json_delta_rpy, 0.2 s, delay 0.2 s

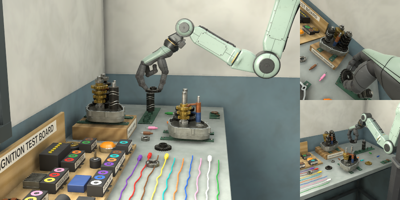R 546 241 162, 1 0 -100, 85 53 1, 41, tips 18 25 148, 30 83 149, 8 89 150, -13 52 67. Base. Camera -426 1607 457, 57 -79 -21, -81 -59 0

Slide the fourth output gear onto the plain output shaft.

{"arm": {"position": {"x": -44.4, "y": 10.1, "z": 17.1}, "rotation": {"roll": 0.1, "pitch": 0.1, "yaw": 1.4}, "grip": 0.23}}
